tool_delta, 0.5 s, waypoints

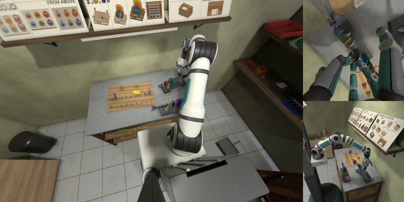R 275 684 739, 0 100 -2, -91 -1 -42, 2, tips 0 -7 146, 89 -29 145, 6 8 148, -6 8 147, -89 -29 145. Base. Head -14 59. Camera 897, 0 86 51, 100 0 0

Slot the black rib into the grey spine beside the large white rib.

R499499533500500501498t501505498i501500500m495494495r505494496l500500500 B500500500 E501497
